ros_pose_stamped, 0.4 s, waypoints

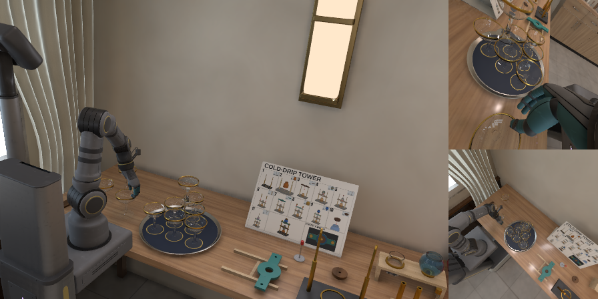R 372 59 142, 24 32 -92, -35 -85 -39, 21, tips 13 22 105, 17 56 105, 4 56 106. Base. Camera -781 -858 977, 84 37 -39, 43 -90 8
pose: {position: {x: 0.3723, y: 0.0587, z: 0.1423}, orientation: {x: -0.958, y: 0.200, z: -0.089, w: 0.185}}
gripper: {position: 0.0211}
thumb: {thumb_x: 0.0129, thumb_y: 0.0224, thumb_z: 0.1046}
index: {index_x: 0.0173, index_y: 0.0565, index_z: 0.1055}
middle: {middle_x: 0.0036, middle_y: 0.0558, middle_z: 0.1056}
base: {forward: 0.0000, left: 0.0000, turn_left: 0.000}

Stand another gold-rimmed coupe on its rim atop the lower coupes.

pose: {position: {x: 0.3739, y: 0.0685, z: 0.0936}, orientation: {x: -0.959, y: 0.196, z: -0.088, w: 0.185}}
gripper: {position: 0.0213}
thumb: {thumb_x: 0.0129, thumb_y: 0.0225, thumb_z: 0.1045}
index: {index_x: 0.0173, index_y: 0.0564, index_z: 0.1055}
middle: {middle_x: 0.0037, middle_y: 0.0557, middle_z: 0.1056}
base: {forward: 0.0001, left: 0.0001, turn_left: 0.000}
